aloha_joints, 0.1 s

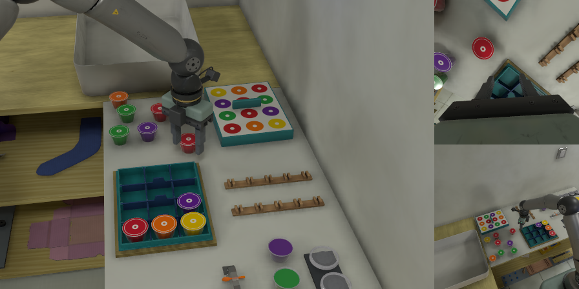R joints -3 38 11 96 -10 47 -27, 580 100 82, 0 0 -100, 71 -71 0, 55. Torso joints 500. Camera 471 -909 843, 14 79 -60, 99 -17 1
[-0.044, 0.670, 0.194, 1.676, -0.169, 0.813, -0.473, 0.50, 0.500]

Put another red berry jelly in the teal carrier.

[-0.136, 0.712, 0.194, 1.605, -0.171, 0.840, -0.388, 0.50, 0.500]
